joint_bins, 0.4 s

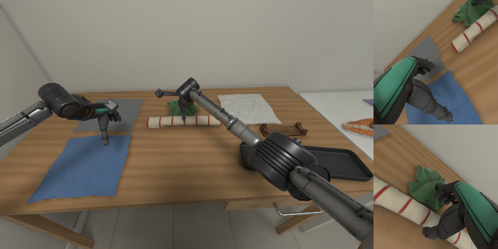R joints 63 -1 -52 50 17 -63 41, 673 14 938, 7 0 -100, 100 4 7, 69, tips 15 5 124, 21 89 126, 4 89 125, -12 89 122, -27 91 108. L joints 39 64 -37 117 48 -73 42, 495 271 997, -1 1 -100, -100 0 1, 96, tips 16 13 123, 21 -106 124, 4 -107 125, -13 -107 122, -28 -104 102. Torso joints 323. Base. Head 0 40. Camera 108 0 1385, 73 0 -68, 0 -100 0

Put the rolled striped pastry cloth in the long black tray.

127 125 118 114 130 142 134 183 128 128 128 128 128 128 128 128 128 128 128 128 128 128 128 128 128 128 128 128 128 128 255 128 128 128 128 128 128 128 128 128 128 128 128 128 128 128 127 128 128 128 128 128
